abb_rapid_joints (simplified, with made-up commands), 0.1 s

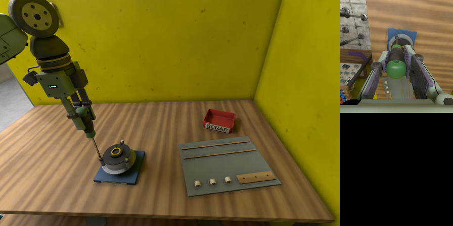R joints -83 113 64 100 61 109 -137, 608 194 249, 0 0 -100, 94 34 0, 31. Torso joints 606. Base. Camera 359 -165 511, 75 30 -58, 33 -94 -6
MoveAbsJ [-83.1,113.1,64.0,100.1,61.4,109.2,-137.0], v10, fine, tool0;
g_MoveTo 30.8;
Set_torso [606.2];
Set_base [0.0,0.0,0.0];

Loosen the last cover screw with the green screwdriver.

MoveAbsJ [-82.9,113.4,64.6,99.8,61.2,108.7,-159.3], v30, fine, tool0;
g_MoveTo 21.6;
Set_base [0.0,-0.1,0.0];
